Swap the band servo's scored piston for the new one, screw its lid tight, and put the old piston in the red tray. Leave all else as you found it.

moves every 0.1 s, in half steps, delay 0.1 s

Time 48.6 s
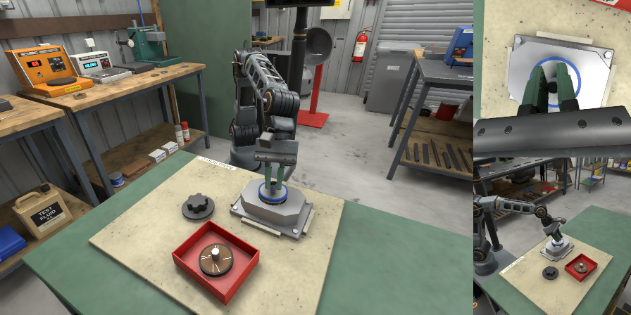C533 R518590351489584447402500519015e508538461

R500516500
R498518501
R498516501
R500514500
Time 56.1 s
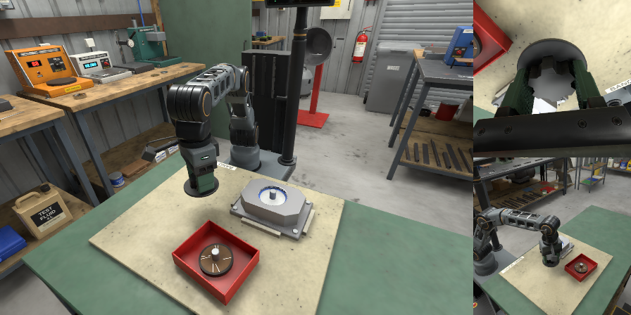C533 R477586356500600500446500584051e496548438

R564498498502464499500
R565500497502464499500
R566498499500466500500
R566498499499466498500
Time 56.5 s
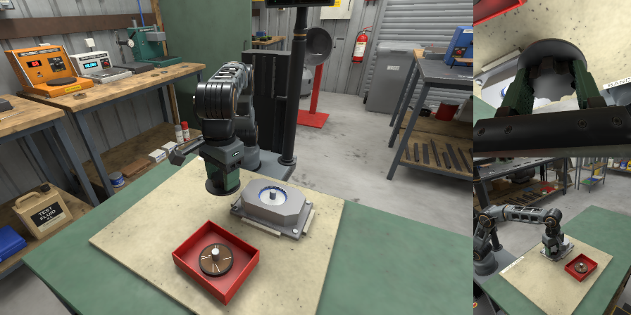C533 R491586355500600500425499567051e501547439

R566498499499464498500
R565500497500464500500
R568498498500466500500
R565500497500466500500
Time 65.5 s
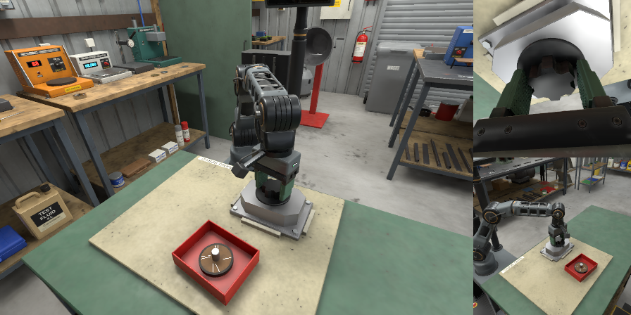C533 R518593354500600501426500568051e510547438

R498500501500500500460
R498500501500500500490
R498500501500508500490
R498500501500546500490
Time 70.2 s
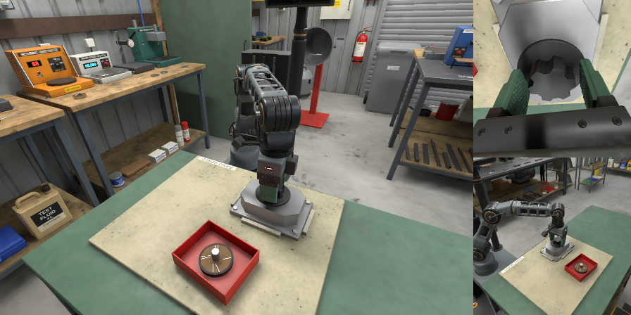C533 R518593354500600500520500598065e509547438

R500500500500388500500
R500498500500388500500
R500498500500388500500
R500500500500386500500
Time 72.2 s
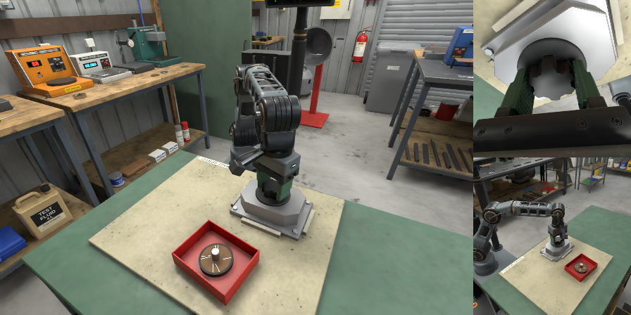C533 R518593354500600500452500588051e510547438

R498500501500614500500
R498500501500614500500
R498500501500614500500
R498500501500614500500
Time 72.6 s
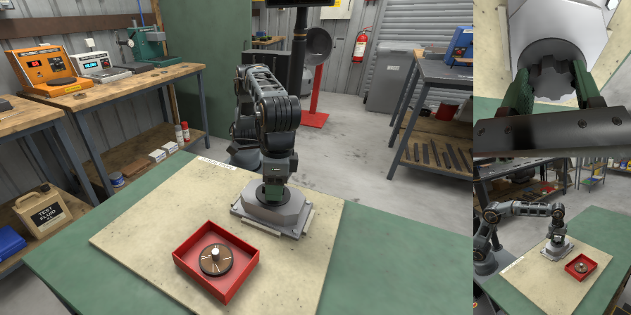C533 R518593354500600500533500594051e510547438

R498500501500614500500
R498500501500614500500
R498500501500614500500
R499500503500614500500
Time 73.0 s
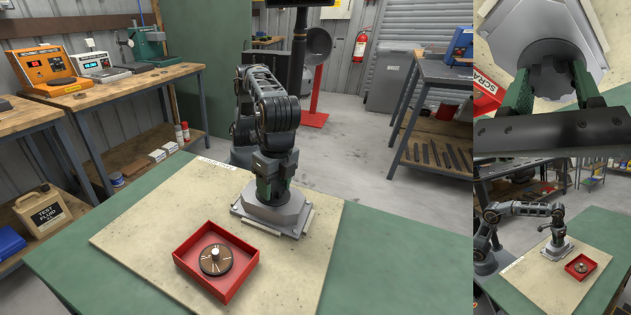C533 R518593354500600500593500538051e509547438

R499500503500614500500
R499500503500614500500
R499500503500614500500
R499500503500612500500
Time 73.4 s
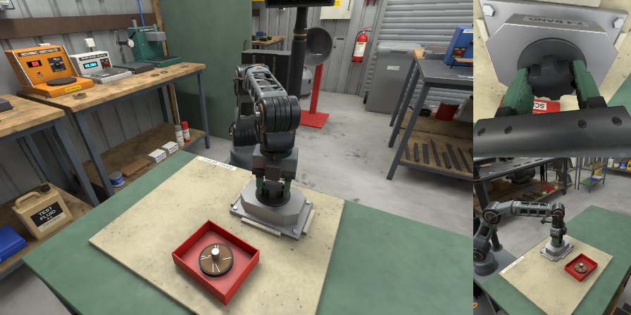C533 R518593354500600500590500457051e509547438

R499500503500614500500
R499500503500614500500
R499500503500614500500
R501500502500614500500
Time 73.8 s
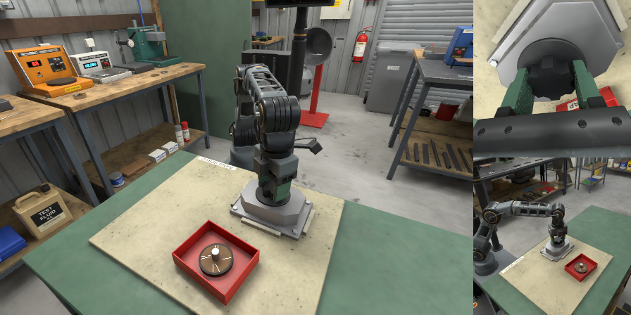C533 R518593354500600500528500404051e509547438

R501500502500606500514
R501498502500566500500
R500498500500524500500
hold
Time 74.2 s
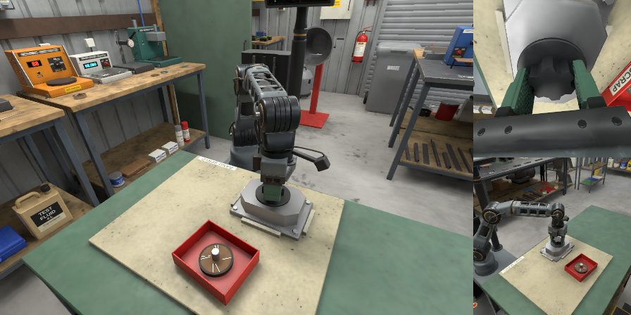C533 R518593354500600500477500403054e509547438

hold
hold
hold
hold
R500500500500454500500
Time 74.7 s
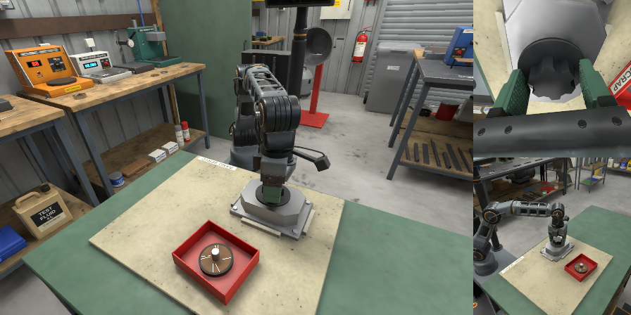C533 R518593354500600500478500403065e509547438

R500502500500406500500
R500502500500388500500
R500500500500388500500
R499500503500388500500
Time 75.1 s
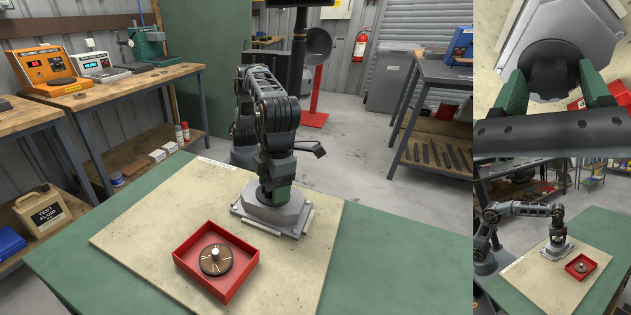C533 R518593354500600500551500414065e509547438

R498500501500388500500
R500500500500388500500
R500500500501388502500
R500500500501386502500
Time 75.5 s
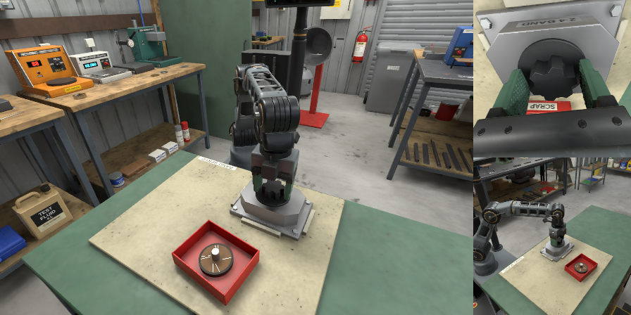C533 R518594354500600500598500480065e509547438

R500500500500388500500
R500500500502388499500
R500500500500388500500
R500502500500388500500
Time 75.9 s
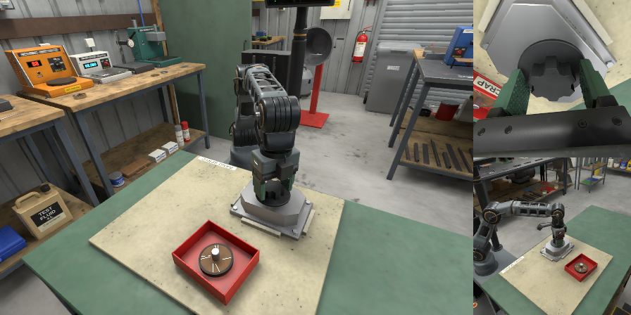C533 R518594354500600500581500559065e509547438

R500500500500388500500
R500500500500388500500
R500500500500388500500
R500500500500386500500
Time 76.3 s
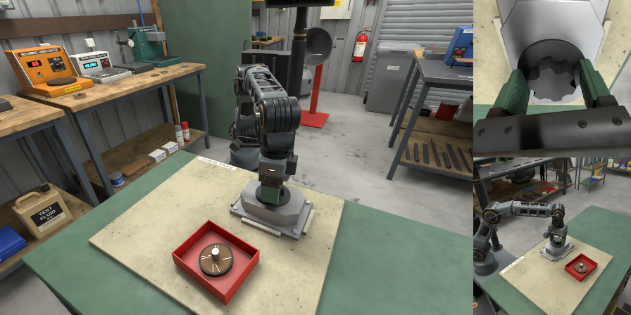C533 R518594354500600500510500599065e509547438

R500500500500386500500
R500500500500388500500
R498500501500396500500
R500500500500434500500
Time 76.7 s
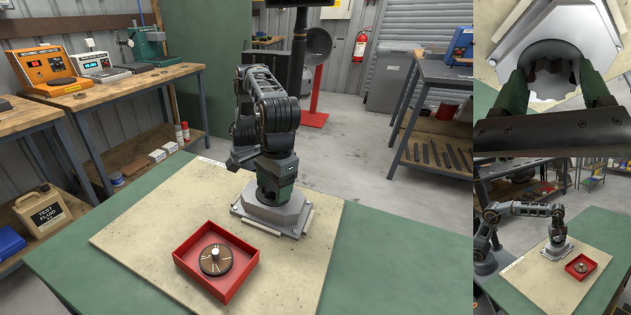C533 R518594354500600500434500575065e509547438

R500500500500476500500
hold
R500500500500500500460
R500500500500500500460
R500500500500500500460
hold
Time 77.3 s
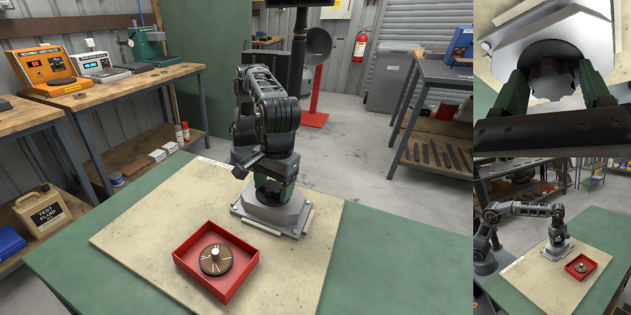C533 R518594354500600500426500568065e510547438

R498500501500502500460
R498500501500502500460
R498500501500500500490
R498500501500500500490
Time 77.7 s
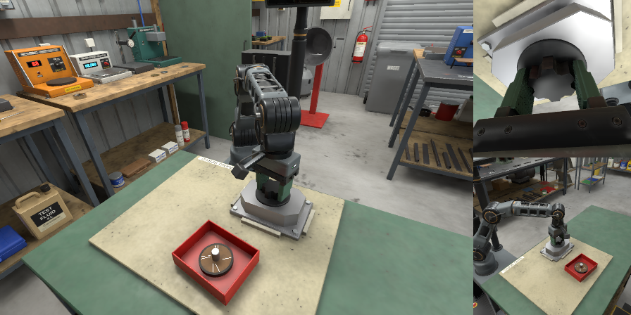C533 R518594354500600500427500568051e510547438

R498500501500506500490
R498500501500532500500
R498500501500564500500
R498500501500590500500
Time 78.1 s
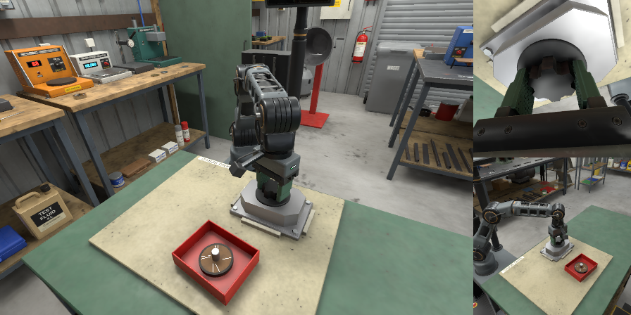C533 R518594354500600500445500583051e510547438

R498500501500604500500
R498500501500608500500
R498500501500610500500
R498500501500610500500
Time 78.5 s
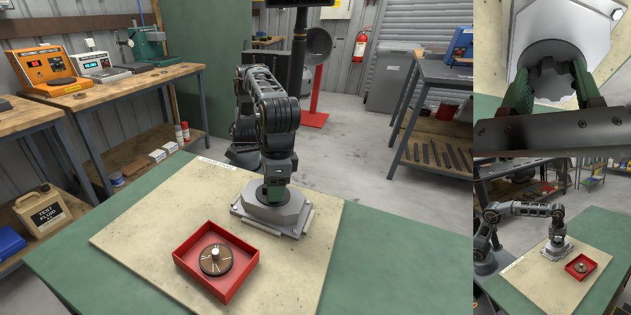C533 R518594354500600500520500598051e509547438

R498500501500610500500
R498500501500610500500
R498500501500610500500
R498500501500608500500
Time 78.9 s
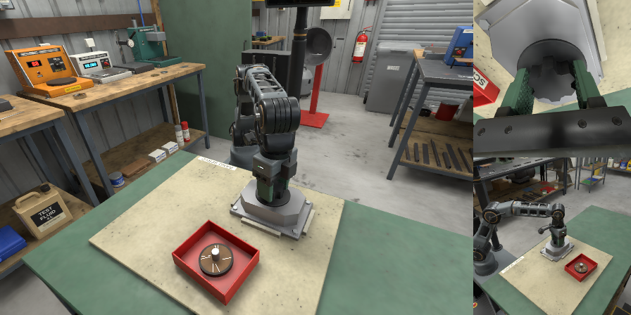C533 R518594354500600500584500554051e509547438

R498500501500610500500
R498500501500610500500
R498500501500608500500
R498500501500610500500
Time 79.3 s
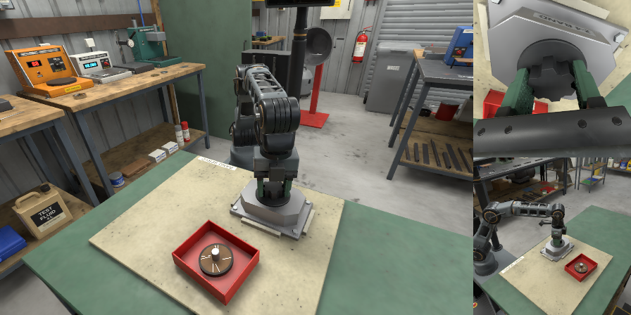C533 R518594354500600500597500476051e509547438

R498500501500610500500
R498500501500608500500
R498500501500608500500
R498500501500608500500
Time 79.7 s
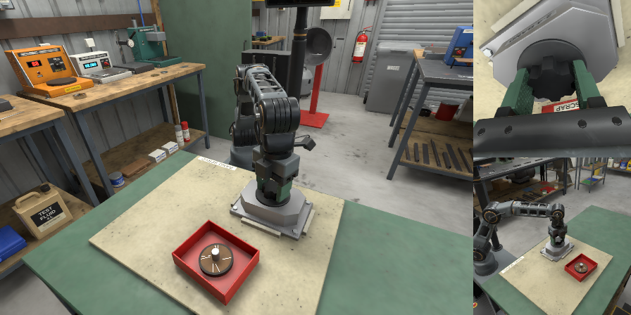C533 R518594354500600500549500413051e509547438

R498500501500608500500
R498500501500608500500
R500500500500610500500
R500500500500608500500
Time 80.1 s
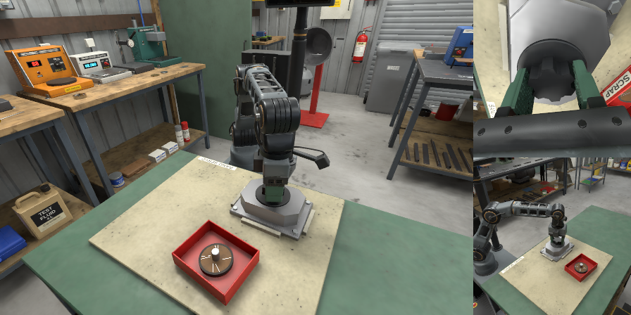C533 R518594354500600500481500402051e509547438

R500500500500604500500
R500500500500580500500
R498500501500554500500
R498500501500530500500
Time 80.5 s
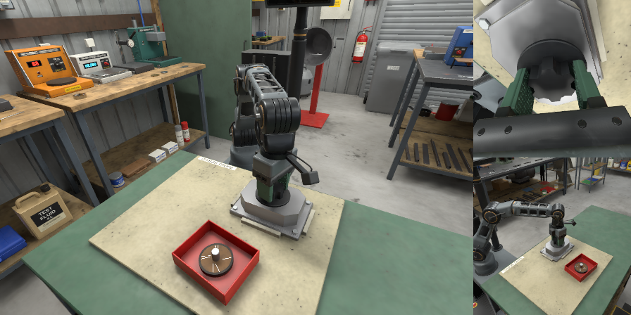C533 R518594354500600500425500434051e509547438

hold
R500500500
hold
R500500500500506500524
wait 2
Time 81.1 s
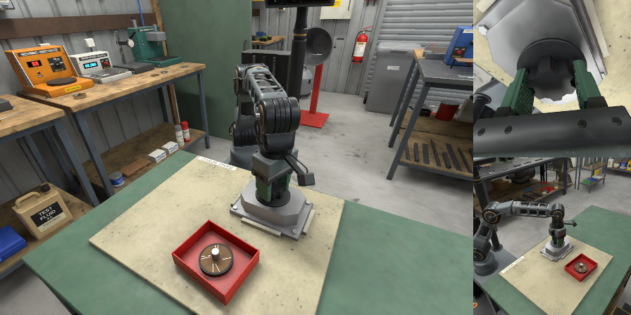C533 R518594354500600500422500438052e509547438

hold
hold
hold
R500496500500502500500
